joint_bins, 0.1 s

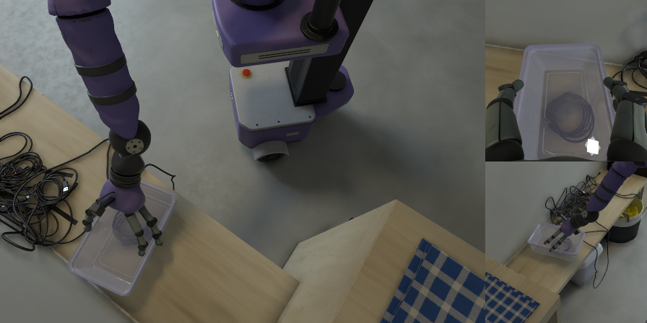R joints -31 65 26 97 17 -24 48, 477 527 86, 38 59 -72, 84 -54 0, 123, tips 18 -73 145, 18 66 147, -18 83 141, -18 -93 134. Torso joints 346. Camera 215 653 787, -7 -34 -94, -99 17 1

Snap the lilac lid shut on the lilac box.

128 128 128 128 128 128 128 255 128 121 126 128 140 123 128 140 124 128 119 123 128
